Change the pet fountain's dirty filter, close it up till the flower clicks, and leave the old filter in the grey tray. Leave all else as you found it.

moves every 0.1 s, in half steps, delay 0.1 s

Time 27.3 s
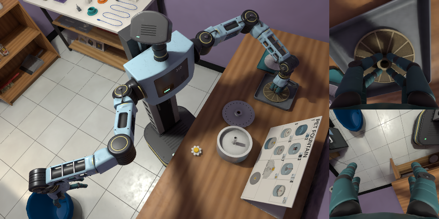C558 R363742301500600500579500562112t519434631i519566631m481566631r481434631e433694329 L625792448500600499422500437007t519513630i519489630m481489630r481513630e579710503

Li501507497m501506498r501492497
Lt500498500i501505498m501504499r501494498
Lt500499500i500502499m500502499r500498499
L498496502t500501500i500499500m500499500r500501500
L498492502t500503500i500497500m500497500r500503500
L500486502t500505500i500495500m500495500r500505500
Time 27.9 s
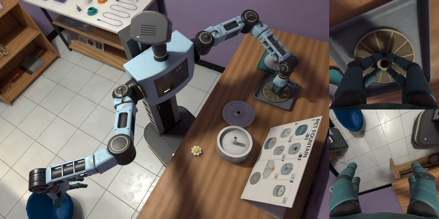C558 R363742301500600500579500562112t519434631i519566631m481566631r481434631e433694329 L625792448500600499422500437010t519514630i519487630m481487630r481515630e579710503

L500476500t500516500i500483500m500484500r500515500
L501466506i500484500m500485500r500515500
L509460540t499508500i500489500m500490500r500509500
L517462582i500496500
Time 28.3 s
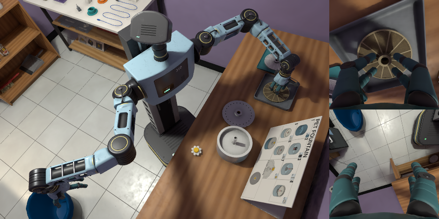C558 R363742301500600500579500562112t519434631i519566631m481566631r481434631e433694329 L625786449500600499422500437040t519529631i519472631m481473630r481528631e578709505

L524472614m500499501
Re500498500 L526482625e463490548
L528488625
L528492625
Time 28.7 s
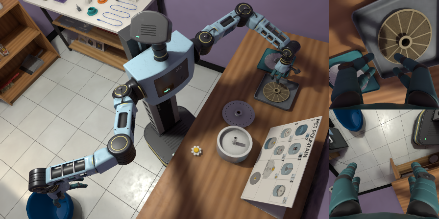C558 R363742301500600500579500562112t519434631i519566631m481566631r481434631e433694329 L630782470500600499422499437040t518528631i519472631m481472631r481529631e571706514

L528492625
L528492625
L526496623
L524500614
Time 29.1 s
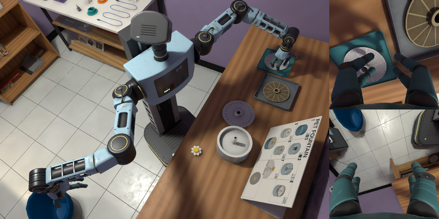C558 R363742301500600500579500562112t519434631i519566631m481566631r481434631e433694329 L635781491500600499422499437040t518528631i519472631m481472631r481529631e567704519

L518508589
L514512559
L506512532
hold
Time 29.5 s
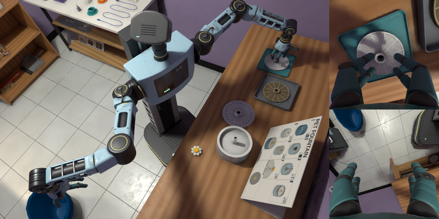C558 R363742301500600500579500562112t519434631i519566631m481566631r481434631e433694329 L638783504500600499422499437040t518528631i519472631m481472631r481529631e567705519

hold
hold
L499510504t500496501i500504501m500505500r500496501
L503524507
L503536507t500496500i500505500m500505500r500495500
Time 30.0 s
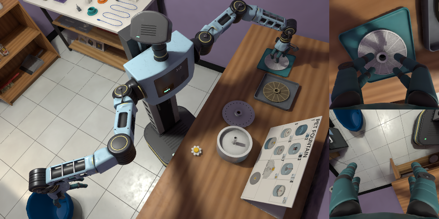C558 R363742301500600500579500562112t519434631i519566631m481566631r481434631e433694329 L638784504500600499422500437037t518526631i519473631m481474631r481527631e567705518

L503538505t500494500i500505500m500505500r500494500
L499532504t500494500i500506500m500505500r500494500
L500522502t500495500i500505500m500505500r500495500
Lt500494500i500505500m500505500r500495500
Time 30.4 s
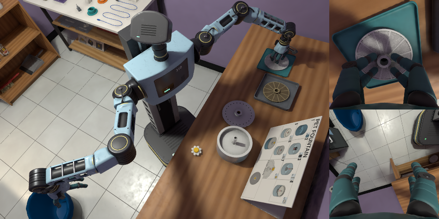C558 R363742301500600500579500562112t519434631i519566631m481566631r481434631e433694329 L638791505500600499422499437024t518520631i519479631m481480631r481521631e569706516

Lt500495500i500505500m500505500r500494500
Lt500495500i500505500m500505500r500495500
Lt500494500i500505500m500505500r500495500
Lt501500500i500501500m500501500r500494500
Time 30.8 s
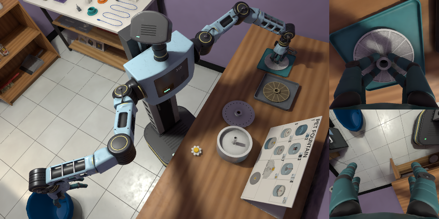C558 R363742301500600500579500562112t519434631i519566631m481566631r481434631e433694329 L639792505500600499422500437014t518514632i519484631m481485631r481515631e569706516

Lt500497499i500504499m500504499r500497499
Lt500495497i500509496m500509496r500493496
Lt500493497i500511496m500511496r500492496
hold
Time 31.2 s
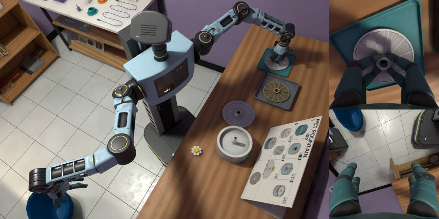C558 R363742301500600500579500562112t519434631i519566631m481566631r481434631e433694329 L639792505500600499422500437010t519512631i519486631m481487631r481512631e569706516

L498496500
L498480502
L494462497m500507497
L479448472e477494524
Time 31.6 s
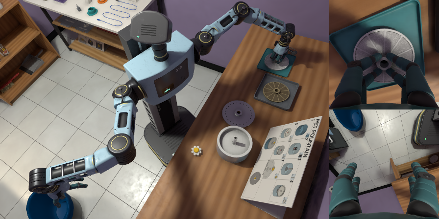C558 R363742301500600500579500562112t519434631i519566631m481566631r481434631e433694329 L639790505500600499422500437009t519512631i519487631m481488630r481512630e568705517

L461444438e468490529
L443452410t499493498i500509497m500508497r500492497e471494527
L434460396i500510496m500509496r500490496
L427470387t499492497i500512496m500511496r500489496
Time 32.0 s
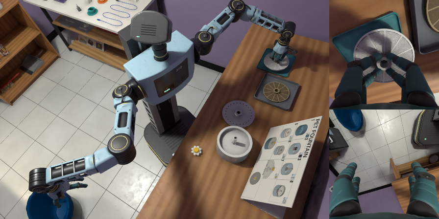C558 R363742301500600500579500562112t519434631i519566631m481566631r481434631e433694329 L632781494501600500422500437008t519512631i519487631m481488630r481511630e563704522

L426472385
L426474385i501511495
L425474387
L427474387
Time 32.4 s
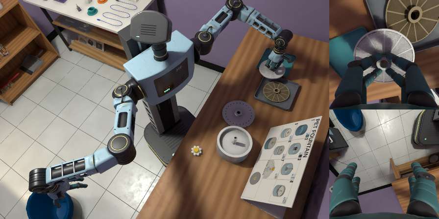C558 R363742301500600500579500562112t519434631i519566631m481566631r481434631e433694329 L620777474501600500422501437007t519511631i519488631m481488631r481511630e563702522

L425474387e526512478
L426474385
L426474385
L426474385
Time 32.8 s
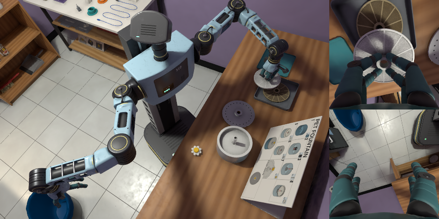C558 R363742301500600500579500562112t519434631i519566631m481566631r481434631e433694329 L607772454501600500422501437007t519511631i519488630m481488631r481511630e568704518

L427474387
L427474387
L427474387
L427474389
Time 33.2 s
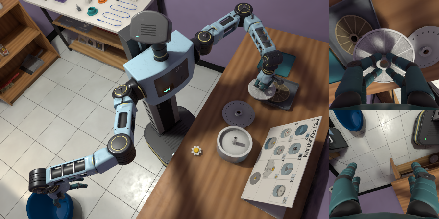C558 R363742301500600500579500562112t519434631i519566631m481566631r481434631e433694329 L594768434501600500422500437007t519511630i519488630m481488631r481511630e577706507

L427474389t499494498i501509497m501509496r501492497
L427472389t499495498i501508497m501508496r501494497
L427472387t499494498i501509497m501509496r501492497e540506381
L427474387t499495498i501508497m501508497r501493497e531500374
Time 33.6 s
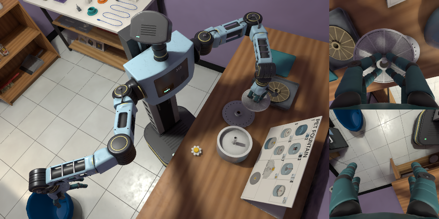C558 R363742301500600500579500562112t519434631i519566631m481566631r481434631e433694329 L582763414500600500422500437008t519511631i519487631m481488630r481511630e585709488

L429474387i501508497m501508497r501493497
L427474389t499494497i501509496m501509496r501492496
L427474389t499493497i501511496m501511496r501491496
L427478389i501511495m501511495r501490496
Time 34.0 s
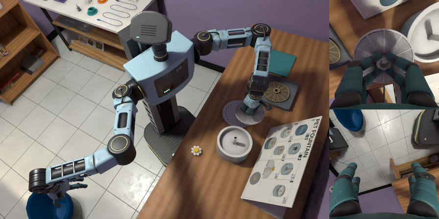C558 R363742301500600500579500562112t519434631i519566631m481566631r481434631e433694329 L569759394500600500422500437008t519511630i519487630m481488630r481511630e588709465

L429482389i501511495m501511495r501490496
L430488392t499493497i501511495m501511495r501491496
L433496398i501511495m501511495r501490496
L448506419i501511495m501511495r501490496
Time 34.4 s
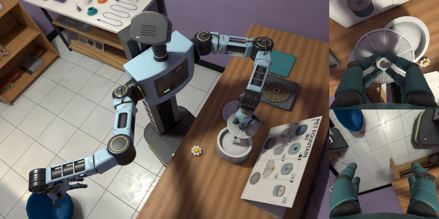C558 R363743301500600500579500562112t519434631i519566631m481566631r481434631e433694329 L557756374500600501422500437007t519511630i519488630m481488630r481511630e583708443

L465514447i502510495m502511495r502490496
L484514475i502510496m502511496r502490496
Li502510496m502511495r502490496
Lt499494498i502509497m502509496r502492497
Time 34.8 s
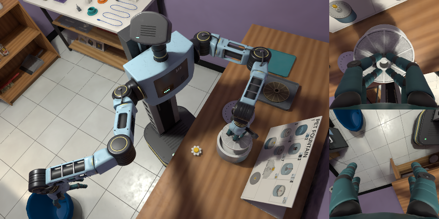C558 R363743301500600500579500562112t519434631i519566631m481566631r481434631e433694329 L551758365500600500422500437007t519511630i519488630m481488630r481511630e580709436

L502500502t499495499i502507498m502507497r502494498
Li502507497m502507497r502494498
Lt499495498i502507497m502507497r502494498
Li502507497m502507497r502494497
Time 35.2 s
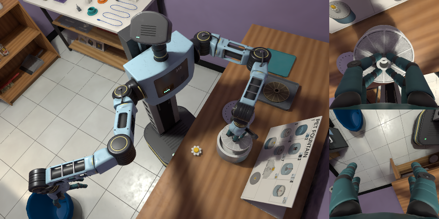C558 R363743301500600500579500562112t519434631i519566631m481566631r481434631e433694329 L551758365500600500422500437008t519512631i519487630m481488630r481511630e580709436

Li502507498m502507498r502494498
L501500504i502507498m502507498r502494498
Li502507497m502508497r502494498
Li502508497m502508497r502494498
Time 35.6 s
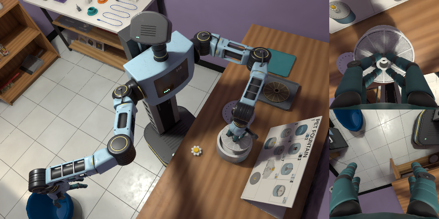C558 R363743301500600500579500562112t519434631i519566631m481566631r481434631e433694329 L551758365500600499422500437008t519511631i519487631m481488631r481511630e580709436

L501498504i502508497m502508497r502494498
Li502507497m502508497r502494498
Li502507497m502508497r502494498
L499502504i502507497m502508497r502494498
L497506504i502507497m502508497r502494497
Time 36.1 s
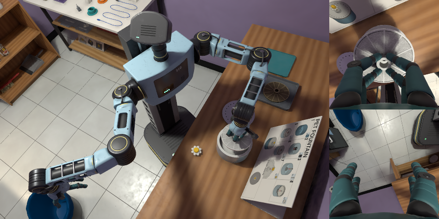C558 R363743301500600500579500562112t519434631i519566631m481566631r481434631e433694329 L551758365500600499422500437008t519512631i519487630m481488631r481511630e580709436

L497516506i502507497m502508497r502494497
L497522506i502507497m502508496r502494497
L499522504i502507497m502508497r502494498
Li502507497m502508497r502494498
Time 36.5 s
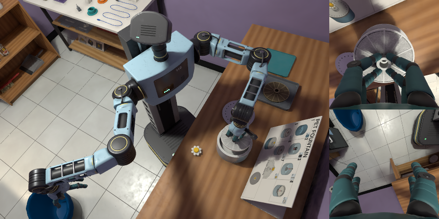C558 R363743301500600500579500562112t519434631i519566631m481566631r481434631e433694329 L551761365500600499422500437008t519512631i519487630m481488630r481511630e580711437

L502506502i502507497m502507497r502494498
Li502507498m502507497r502494498
Li502507498m502508497r502494498
Li502507498m502508497r502494498
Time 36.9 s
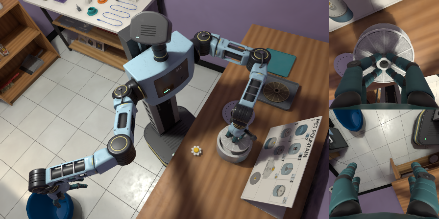C558 R363743301500600500579500562112t519434631i519566631m481566631r481434631e433694329 L551762365500600499422500437008t519512631i519487630m481488630r481511630e580711437

L500506502i502507497m502508497r502494498
L500518502i502507497m502508497r502494498
L500536502i502507497m502508497r502494498
L499550504i502507497m502508497r502494497
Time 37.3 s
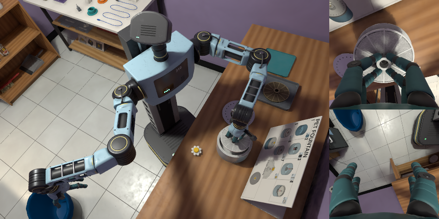C558 R363743301500600500579500562112t519434631i519566631m481566631r481434631e433694329 L551764365500600500422500437008t519512631i519487630m481488630r481511630e580712437

L499556504i502507497m502508497r502494497
L502552502t499494498i503508497m503509497r503492497
L502540502t499493497i503510496m503510496r503491497
L500528502t499492497i503511496m503511495r503490496
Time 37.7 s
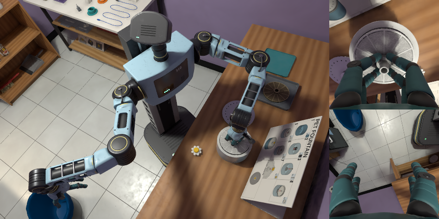C558 R363742301500600500579500562112t519434631i519566631m481566631r481434631e433694329 L551774365500600500422500437008t519512631i519487630m481488630r481511630e579716437

L500514502t499494498i503509497m503509496r503492497
L500506502t499495498i503507497m502508497r503494498
Li503507497m503507497r503494498
Li503507497m503508497r503494498
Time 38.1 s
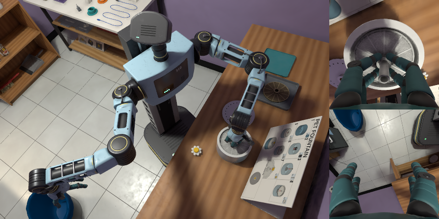C558 R363743301500600500579500562112t519434631i519566631m481566631r481434631e433694329 L551777365500600500422500437008t519511631i519487630m481488630r481511630e579717437

Li503507497m503508497r503494498
Li503507497m503508497r503494498
Lt500497499i501504499m501504499r501497499
L501496504t500499500i500500501m500500499r500499500
L501494504t500502500i500498500m500498500r500502500
L500490502t500504500i500496500m500496500r500504500
L500482502t500512500i500489499m500490500r500512500
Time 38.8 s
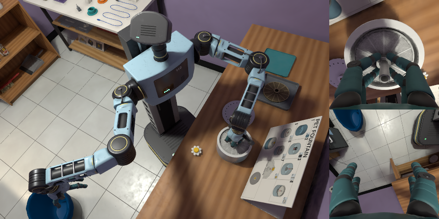C558 R363743301500600500579500562112t519434631i519566631m481566631r481434631e433694329 L551776365500600499422500437013t519514631i519485631m481486631r481513631e579717437

L500468502t499522500i500479500m500479500r500522500
L499446504t499516500i500484500m500483500r500518500
L499420504t500508500i500491500m500490500r500510500
L507418526t500501500i500498500m500497500
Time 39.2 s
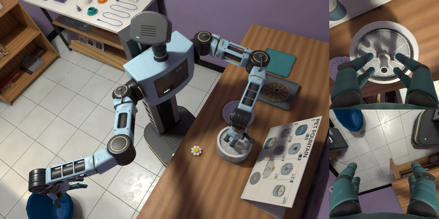C558 R363743301500600500579500562112t519434631i519566631m481566631r481434631e433694329 L551768365500600499422500437049t518532631i519468631m481468631r481532631e580714437

L520434567
L532466603
L538496623
L538522625e531500622
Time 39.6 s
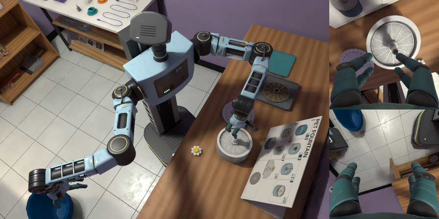C558 R363742301500600500579500562112t519434631i519566631m481566631r481434631e433694329 L555760379501600498422499437049t518532631i519467631m481467631r481532631e586710451

L537540621
L536554616
L532564612
L531572607
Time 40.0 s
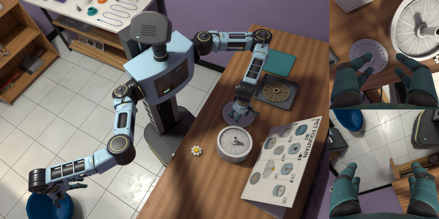C558 R363743301500600500579500562112t519434631i519566631m481566631r481434631e433694329 L561768399500600498422499437049t518532631i519467631m481467631r481532631e588712472

L529574597
L522570579
L515560554
L507542530
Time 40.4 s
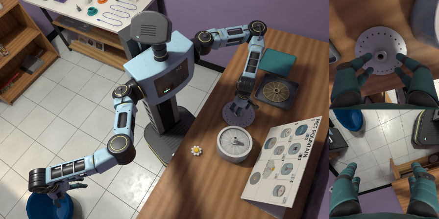C558 R363742301500600500579500562112t519434631i519566631m481566631r481434631e433694329 L565780414500600499422499437049t518532631i519467631m481467631r481532631e585713487

hold
hold
L500500502
hold
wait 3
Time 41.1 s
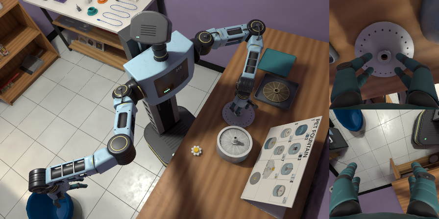C558 R363742301500600500579500562112t519434631i519566631m481566631r481434631e433694329 L566783415500600499422500437049t518532631i519467631m481467631r481532631e585714488

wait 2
L498514502t500495500i500505500m500505500r500495500
L498530502
L498542502t500495500i500505500m500505500r500495500
L498544502t500495500i500505500m500505500r500495500
L500536502t500495500i500505500m500505500r500495500
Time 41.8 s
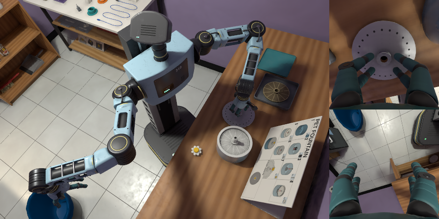C558 R363742301500600500579500562112t519434631i519566631m481566631r481434631e433694329 L566788415500600500422500437039t518527631i519472631m481472631r481528631e585716487

L500526502t500495500i500505500m500505500r500495500
L500512502t500495500i500505500m500505500r500495500
Lt500495500i500505500m500505500r500495500
Lt500495500i500505500m500505500r500495500
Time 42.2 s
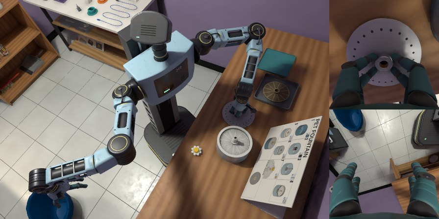C558 R363742301500600500579500562112t519434631i519566631m481566631r481434631e433694329 L566792415500600500422500437026t518521631i519478631m481478631r481522631e585717486

Lt500495500i500505500m500505500r500495500
L500500502t501500500i500505500m500499500r500495500
Lt500499499i500502499m500502499r500498499
Lt500494498i500508497m500510497r500492497
Lt500489496i500515494m500518494r500485494
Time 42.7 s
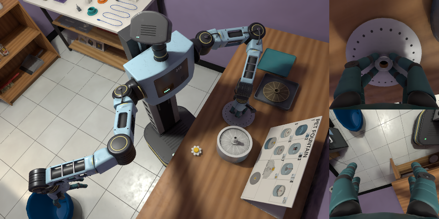C558 R363742301500600500579500562112t519434631i519566631m481566631r481434631e433694329 L565792415500600499422500437020t519517631i519482631m481480631r481518631e585717486

Lt500487495i500519492m500520492r500481492
L500496502
L500480502t499490496m500517493
L500460502
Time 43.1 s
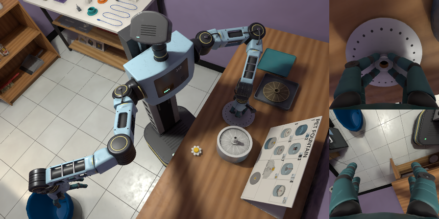C558 R363742301500600500579500562112t519434631i519566631m481566631r481434631e433694329 L565792415500600499422500437014t520514630i519484630m481484630r481516630e585717487

L499428496
L496402489
L492384476
L487380461e512470455
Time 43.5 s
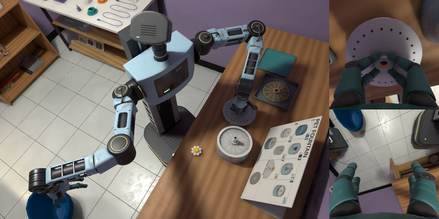C558 R363742301500600500579500562112t519434631i519566631m481566631r481434631e433694329 L565780414500600499422500437014t519514630i519484630m481484630r481516630e585713487

L481392438
L473410414
L468434395
L464450384
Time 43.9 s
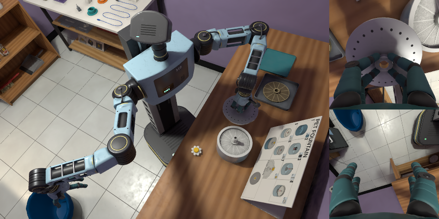C558 R363742301500600500579500562112t519434631i519566631m481566631r481434631e433694329 L562762402500600499422500437014t519514630i519484630m481484630r481516630e588710471

L463466379
L461476379
L461488381
L464496388
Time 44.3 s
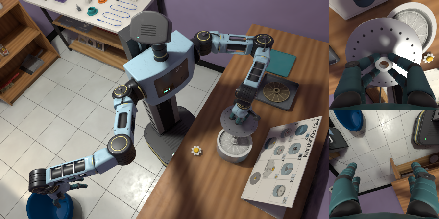C558 R363743301500600500579500562112t519434631i519566631m481566631r481434631e433694329 L556756381500600501422500437014t519514630i519484630m481484630r481516630e585709448

L473508412
L483514440
L491514472
hold
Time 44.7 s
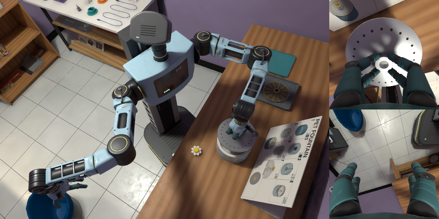C558 R363743301500600500579500562112t519434631i519566631m481566631r481434631e433694329 L551757366500600501422500437014t519514630i519484630m481484630r481516630e580709436

hold
L502500502
hold
hold
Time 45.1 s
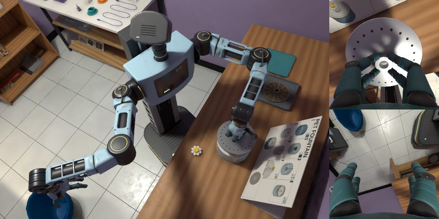C558 R363742301500600500579500562112t519434631i519566631m481566631r481434631e433694329 L551758365500600500422500437014t519514630i519484630m481484630r481516630e580709436

L500506502
L499514504
L499526504
L499532504
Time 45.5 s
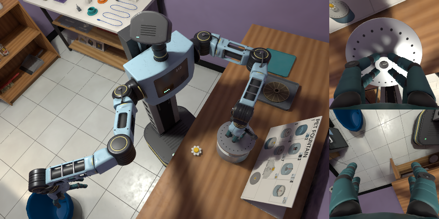C558 R363743301500600500579500562112t519434631i519566631m481566631r481434631e433694329 L551761365500600500422500437014t519514630i519484630m481484630r481516630e580710436

L500524502i501517493m501517493r501483493e498506498
Li501517493m501517493r501483493e500498500
Li501517493m501517493r501483493
Li501517493m501517493r501483493
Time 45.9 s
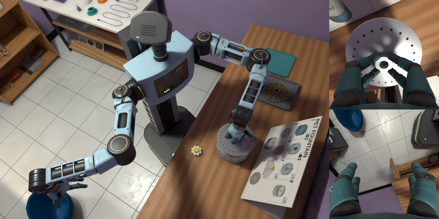C558 R363743301500600500579500562112t519434631i519566631m481566631r481434631e433694329 L551764365500600499422500437014t519514630i519484630m481484630r481515630e580711436

Li501517493m501517493r501483493
L500502502i501517493m501517493r501483493
L500512502i502517493m502517493r502483493
L500526502i502517493m502517493r502483493
L502536502i502517493m502517493r502483493
